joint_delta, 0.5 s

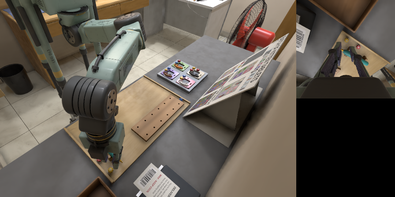R joints -13 108 92 68 -108 -95 -3, 796 -233 74, -1 0 -100, -79 -61 0, 24. Torso joints 570. Base. Camera 996 -302 520, -48 50 -72, 69 72 3

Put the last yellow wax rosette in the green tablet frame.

R524493502474509501496500 B500500500
